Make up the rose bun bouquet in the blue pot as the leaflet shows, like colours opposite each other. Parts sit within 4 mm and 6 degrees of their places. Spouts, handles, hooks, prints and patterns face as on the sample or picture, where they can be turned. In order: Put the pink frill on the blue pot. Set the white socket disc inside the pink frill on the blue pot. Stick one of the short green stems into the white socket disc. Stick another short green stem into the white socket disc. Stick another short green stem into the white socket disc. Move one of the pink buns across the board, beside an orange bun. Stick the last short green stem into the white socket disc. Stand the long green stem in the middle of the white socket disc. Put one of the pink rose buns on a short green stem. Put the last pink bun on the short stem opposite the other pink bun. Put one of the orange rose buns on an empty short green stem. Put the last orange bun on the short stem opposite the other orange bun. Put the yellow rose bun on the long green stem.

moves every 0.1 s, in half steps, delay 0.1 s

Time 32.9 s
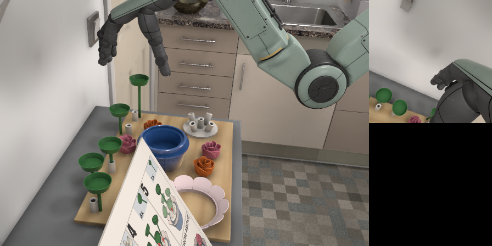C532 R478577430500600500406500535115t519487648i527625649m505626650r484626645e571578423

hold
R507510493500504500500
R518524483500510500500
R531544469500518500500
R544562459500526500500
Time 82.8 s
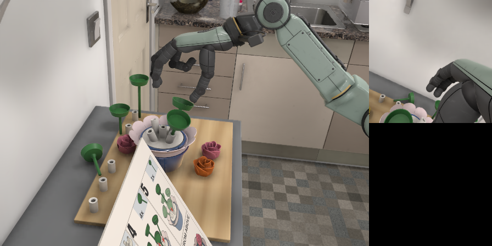C532 R500595441468594487407471521070t519512648i531600650m508601650r487549579e616600428

R428508479514484486500t500509500i500491500m500492500
R411510476520480483500t500511500i500489500m500490500
R403508473522478482500t500511500i500489500m500489500
R402510471521478480500t500510500i500489500m500489500
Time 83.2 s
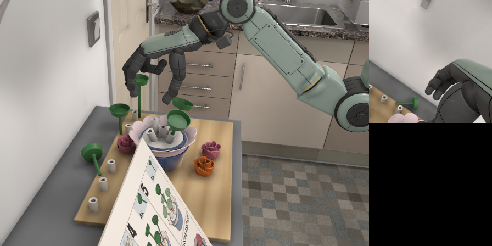C532 R484597436480598496402481505050t519522648i531590650m508591650r487549579e599595429

R408516472522478482500t500508500i500495500m500495500
R417524477520478485500t500502500i500496500m500495500
R428536481520478485500t500502500
R437546486520480485500m500498500
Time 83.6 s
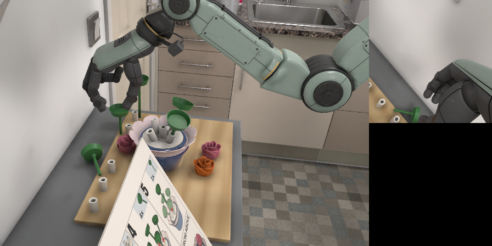C532 R465602431495599509401496487033t519530649i531582650m508583650r487549579e577583428

R448556492518482485500t500500501m500499500
R461566498516482487500t500501500i500499500
R470574501515482490500t500505499i499497499m500497499r500500499
R479580505515484490500t500501500i499500500m500499500r500500501
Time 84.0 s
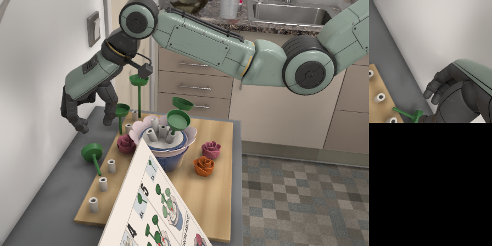C532 R454615430505597522404511473031t519531649i531581650m508581650r487549579e565572426

R487582508515486490500i500501500
R495572507511488492500m500501501r500500501
R499554506507492495500
R501532506
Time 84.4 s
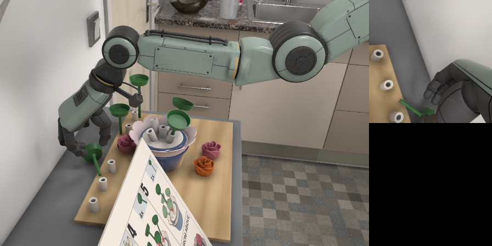C532 R452631432510594532409522465030t519531649i531581650m508580650r487549580e558565425

R500510502500498502500
R502500502
hold
R500500500500500500500t500503500m500498500
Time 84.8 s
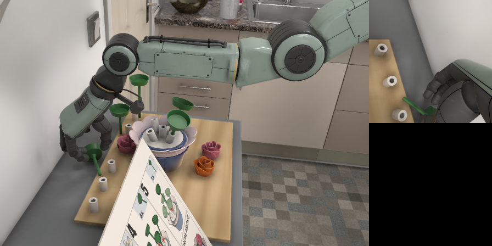C532 R452634433510594533409522464031t519531649i531581650m508581650r487549580e558564425

R500516502t500506500i500496501m500495500
R499534504502498498500t500507500i500496501m500494500
R501542508t500506500i500495500m500494500
R501540508t500506499i500493499m500494499
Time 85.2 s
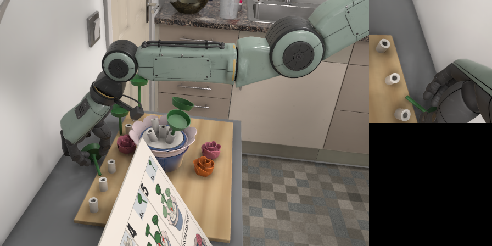C532 R452639433511593534410523463021t519537649i531578651m508576650r487549580e556563426

R503528504t500505500i500493500m500494500
R500510502t500505500i500494500m500495500
Rt500504500i500494500m500495500
Rt500505500i500493500m500494500
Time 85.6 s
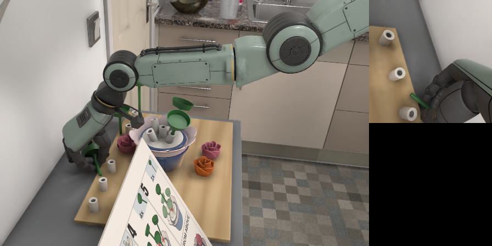C532 R452644434510594534410523463008t520543649i531570650m508569650r487549580e555561426

Rt500503500i500494500m500494500
Rt500503499i499498499m500499499
R502502500t501508497i499498498m500499498r500500498
Rt501512496i499497498m499498498r500500496
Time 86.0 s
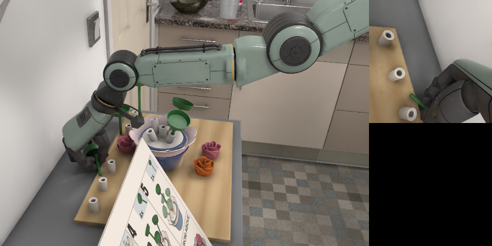C532 R452644434510594534410523463004t519543650i531567651m508566650r487549580e555561426

Rt501512496i499496498m499496498
Ri499494498m499495498r500500496
R500494498r500500497
R500486498t501510497r500500497
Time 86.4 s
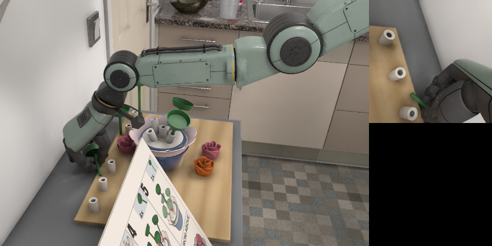C532 R453644434510594534410523463003t519545648i531567650m508567650r487549575e555561426

R497478496r500500497
R497476496
R499482496r500501497
hold
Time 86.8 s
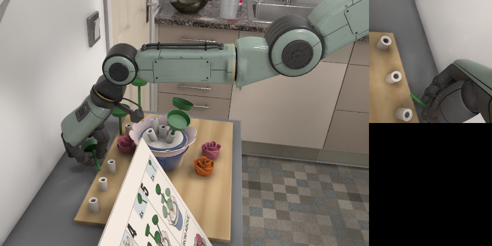C532 R452639434510594534410523463003t519545649i531567650m508567650r487549572e556562426

Rr500501497
hold
R500498502r500501498
R507484505
R513466508500502502500
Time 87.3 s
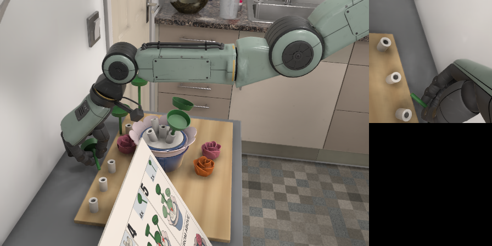C532 R452639433510594534410523463003t519545649i531567650m508567650r487550569e556563426

R522450511m500494497r499501499
R527440516502504502500
R529432520502504502500
R534424523502504502500
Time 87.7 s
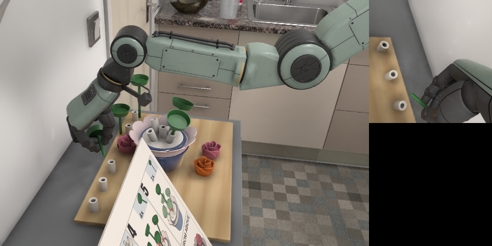C532 R457628436509594534409522465003t519545649i531567650m508566650r486551567e563570426

R541416528502504502500
R546414533502506500500
R548416537502506500500
R551424542504506501500
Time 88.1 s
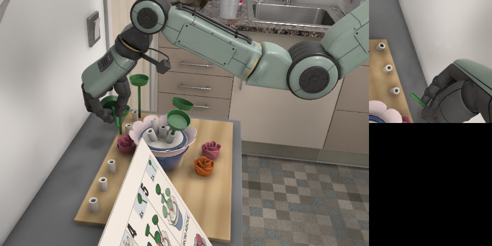C532 R465610442508593535407520468003t519545649i531567650m508566650r486551567e569576428

R556434548505506503500
R562450559504508501500
R567468566504508501500
R574486569505508503500
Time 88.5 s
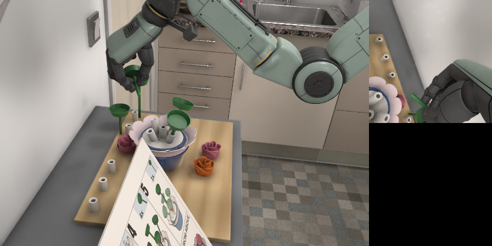C532 R478596452506593537405517473003t519545649i531567650m508566650r486551567e574580432

R579496566505510503500
R584500558505510503500
R590502546505508503500
R595504538505508503500
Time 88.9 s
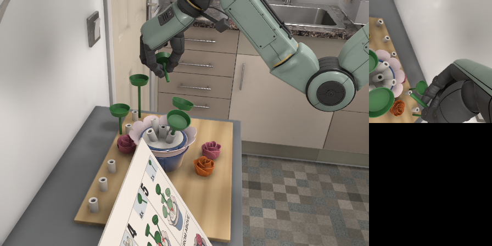C532 R495594466505592539403514479003t519545649i531567650m508566650r486551567e586588436

R594514530505510503500
R585540523505510503500
R570566517505508503500
R550584510505506503500
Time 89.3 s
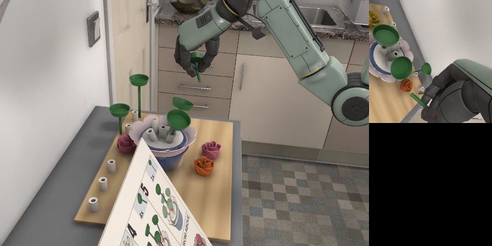C532 R515598473503591542401510486003t519545649i531567650m508566650r486551567e604596435

R533596507505506503500
R521600505504506501500
R515600504504506501500
R508596501503504504500
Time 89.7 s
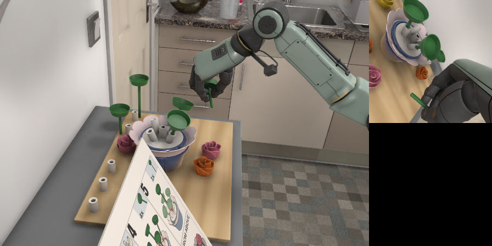C532 R524618475503590544401508491003t519545649i531567650m508566650r486551567e622601428

R504588499503504504500
R502566500
R502546500500500502500
R500528500
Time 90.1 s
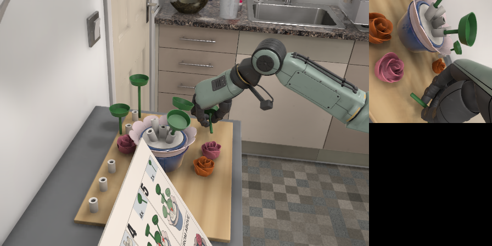C532 R525637475503589545400507494003t519545649i531567650m508566650r486551567e630602425

R500520500500500502500
R500514500
R500510500
R500506500
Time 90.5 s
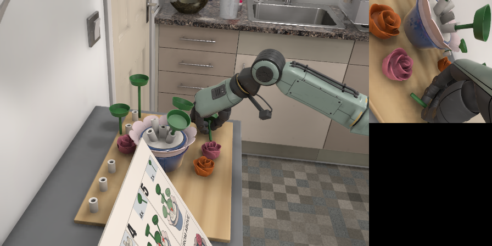C532 R525642475502589546400506494003t519545649i531567650m508566650r486551567e632602424

hold
R500502500
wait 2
R500500500t501507498i499497499m500497499
Rt500502500i500499500m500499500
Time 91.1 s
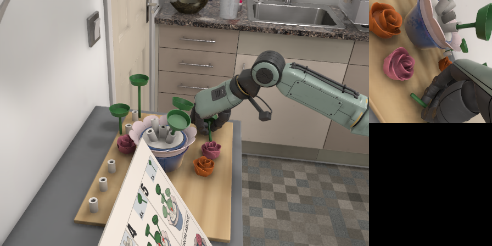C532 R525642475502589546400505494003t519545649i531566650m508566650r486551567e632602424

Rt500499500i500501500m500501500
hold
Rt500500499i500502500m500501500
R500496498t500499500i500502500m500501500
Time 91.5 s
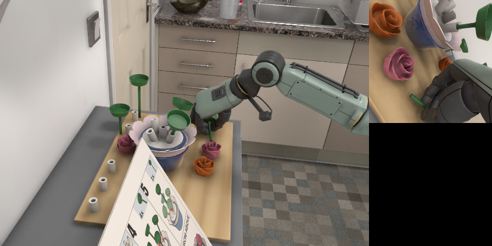C532 R525642475502589546400505494006t519543649i531567650m508568650r486551567e632603424

R498482490t500497500i500505500m500504500
R499466484t500493500i500508500m500508500r500498504
R499458482498500500500t500491500i500510500m500510500r501499506
R501460482494500499500t501489500i500511500m500511500r501499506
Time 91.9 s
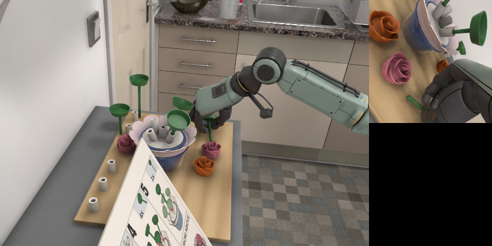C532 R525638473502589546400505494013t519540649i531572650m508572650r486551568e632603424

R505468491486500498500t501489500i500511500m500511500r500499507
R506478501480500499500t500488500i500511500m500511500r500499506
R506486511472500500500t500488500i500511500m500512500r500499505
R503490520465500499500t500488500i500511500m500512500
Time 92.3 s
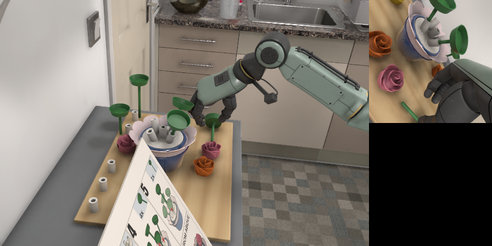C532 R526631470502593537400505493039t520527649i531585650m508585650r486549577e630602425

R500492524464498500500t500488500i500511500m500511500
R498494527464498500500t500489500i500512500m500511500r500500501
R498498529465500499500t500492500
R498498529465500499500m500505500
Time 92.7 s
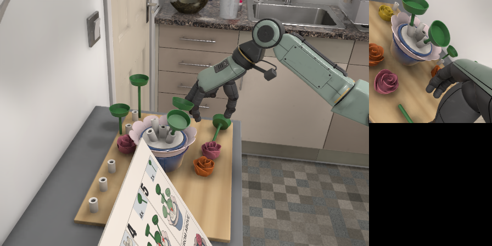C532 R526630474502599510400503491068t519512649i531599650m508600650r487549579e622601432

R498498527464498500500
R498500529464498500500
R498500529464500500500
R498500529465500499500
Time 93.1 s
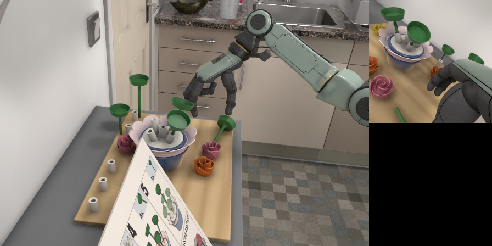C532 R526630479502599483401500490077t519508649i531604650m508604650r487549580e615598442

R498500527465500499500
R498502527464500500500
R498502527464500500500
R498502527465498499500
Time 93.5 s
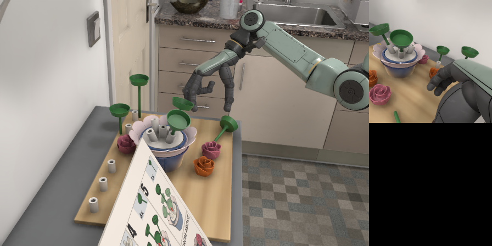C532 R525629484502590456401497490077t519508649i531604650m508604650r487549580e610594453

R498506525465498499500
R498508523465500499500
R498512514467500499500
R501516506472500500500
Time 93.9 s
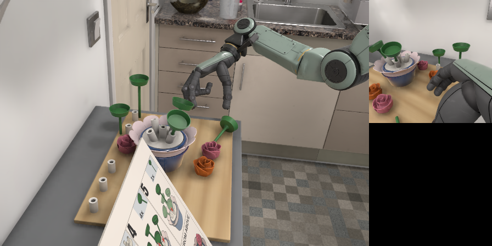C532 R525630488503574433401495489077t519508649i531604650m508604650r487549580e604587466

R500518500480500501500
R499514496486500500500
R501508496
hold
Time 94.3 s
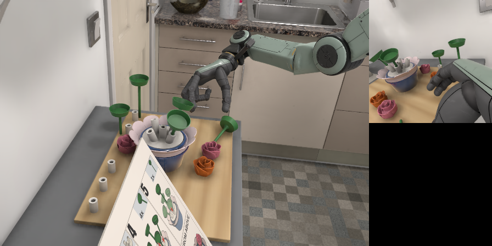C532 R525633488503561421401493490077t519508649i531604650m508604650r487549580e601581473

R500500500500500500500
hold
hold
R508500499500506500500
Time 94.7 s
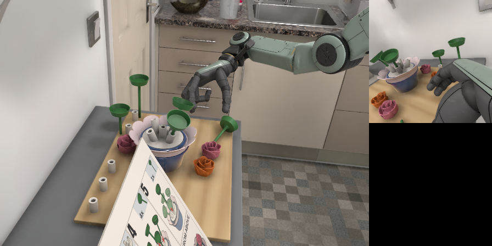C532 R525633488503560420401493490077t519508649i531604650m508604650r487549580e601581473

R515498496500514500500
R527496494500522502500
R535494492501528504500
R539492490501530504500
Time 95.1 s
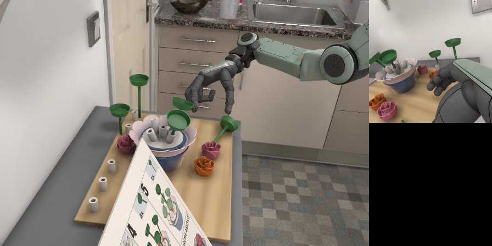C532 R528632488495561421400492500077t519508649i531604650m508604650r487549580e608588466

R539492490500532502500
R537496490500532502500
R537496490501532504500
R535496490501532504500
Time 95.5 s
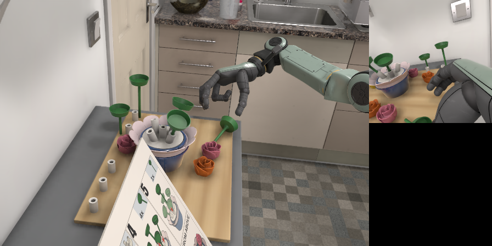C532 R535631486475562425403490524077t519508649i531604650m508604650r487549580e622597450

R535498488501532504500
R528504487499530504500
R518508487499526504500
R507512491500520502500
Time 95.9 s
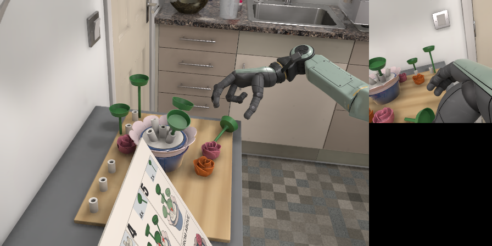C532 R542631484456561434413487547077t519508649i531604650m508604650r487549580e632602433

R501516492500514500500
hold
R498504500500502500500
hold
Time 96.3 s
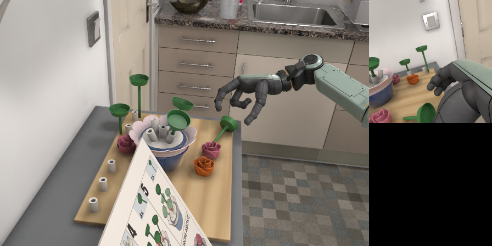C532 R543633483448561440419486556077t519508649i531604650m508604650r487549580e636603425

hold
R497514492500500502500t500502500i500498500m500498500
R492530487502502502500t500505500i500494500m500495500
R490536485t500509500i500491500m500491500
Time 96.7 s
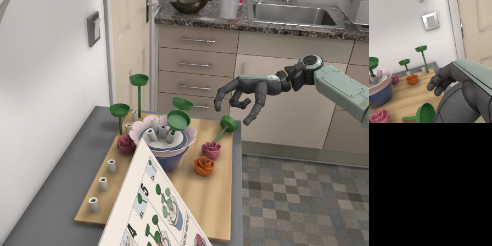C532 R542634482447560440419486557077t519508649i531604650m508604650r487549580e636603425

R490530487t500511500i500489500m500489500
R493520493t500511500i500489500m500489500
Rt500510500i500489500m500489500
Rt500508500i500495500m500494500
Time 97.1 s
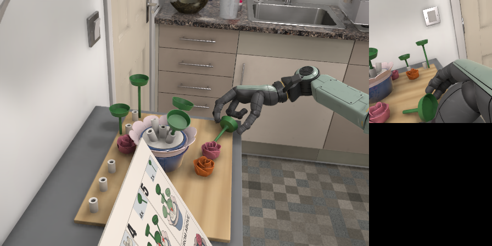C532 R540641480447561441419485557054t519519649i531592650m508592650r487549580e636603424

Rt500498499i500501500m500499499
Rt500503499i499500500m500498499r500500499
Rt500507498i499497499m500495498r500500496
Rt500511498i500495499
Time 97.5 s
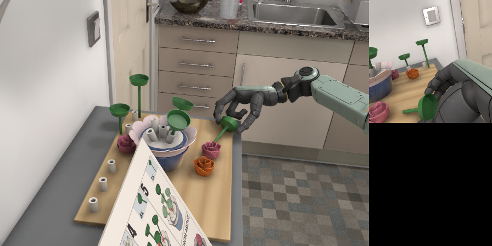C532 R540641480447561441419485557049t520521649i531588650m508590650r487549580e636603424

Rm500494499r500500496
Rt500511499i500495500m499493499r500500497
Rr500500497
Rr500500497
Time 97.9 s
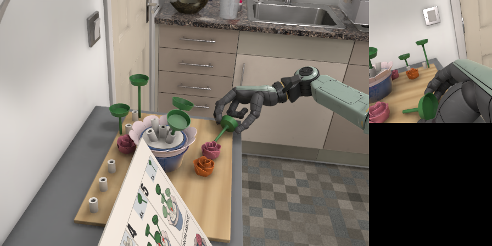C532 R540641480447561441419485557046t520523648i531586650m508589650r487549575e636603424

Rm500493498r500501497
R500492500
R500482500r500501497
R500476500
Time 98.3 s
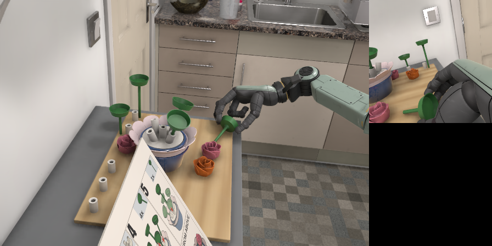C532 R540640480447561441419485557045t520523649i531585650m508588650r487550571e636603424

R500474500r500501497
R500482500
hold
hold
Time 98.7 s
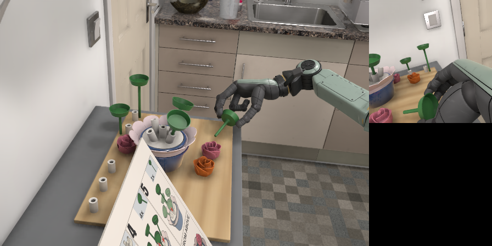C532 R540635480447561441419485557045t520523649i531585650m508588650r487551568e637603423

hold
R500478500504496501500
R500452498511494502500
R497426496514490502500
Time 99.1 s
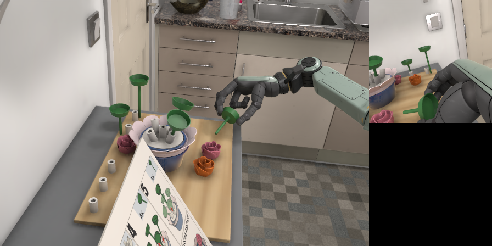C532 R540634480447561441419484556045t520523649i531585650m508588650r487551568e636603424

R495406495518488501500
R491396493524486500500
R488394490526484500500
R482394487527482502500
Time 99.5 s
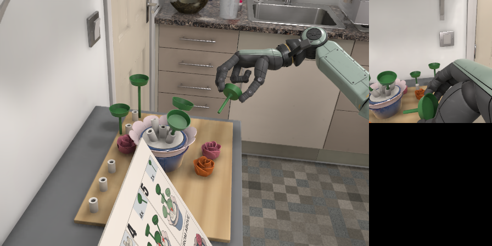C532 R539612479452571448414475544045t520523649i531585650m508588650r487551568e635603426

R477396481528480500500
R472404476528480498500
R463416471530480497500
R454434463530480495500
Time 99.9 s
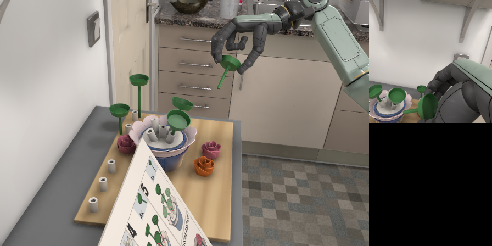C532 R534590475460582459409468525045t520523649i531585650m508588650r487551568e628601435

R448452456529482493500
R439472449531482493500
R432488442531482491500
R429494438531482491500
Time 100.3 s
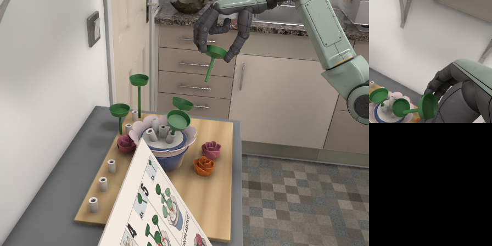C532 R521581465470592476405470503045t520523649i531585650m508588650r487551568e616598442

R427498439531482491500
R428498441531484489500
R428498441531484489500
R427500439529484491500
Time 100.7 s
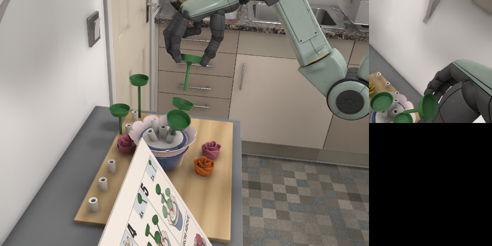C532 R506581452481598496403480484045t520523649i531585650m508588650r487551568e601594440

R429500438529482491500
R432500440531482489500
R432502440531484489500
R437510445531482489500
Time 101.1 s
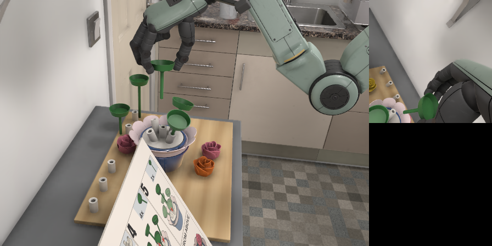C532 R490581440489598517405495468045t520523649i531585650m508588650r487551568e585587434

R444520452528482487500
R456532462526482484500
R467544473525482482500
R484560486521484478500
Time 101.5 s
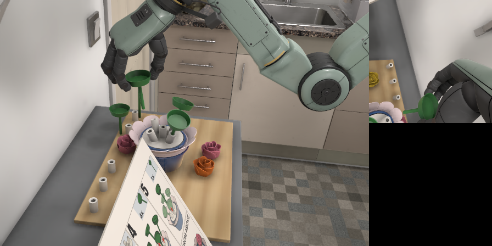C532 R479586430497593537411514456045t520523649i531585650m508588650r487551568e574580425

R495566497517486477500
R505558503513488482500
R507542505508492489500
R507524505503496493500
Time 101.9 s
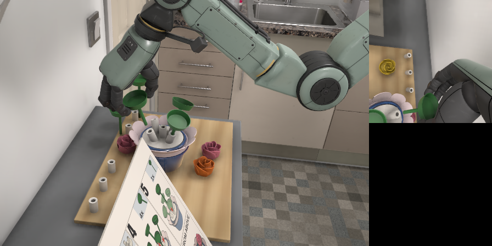C532 R479599430507587548420534451045t520523649i531585650m508588650r487551568e571578422

hold
hold
hold
R502504500
R502508502
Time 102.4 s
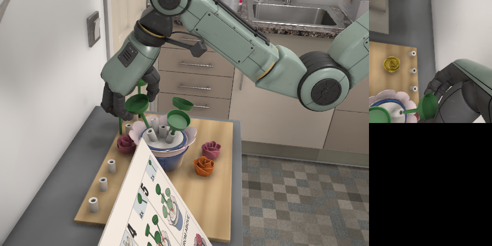C532 R479601431508587549421535450045t520523649i531585650m508588650r487551568e572579422

R505510503t501511499i499495499r500501500
R505512503
R505514503
R505516505
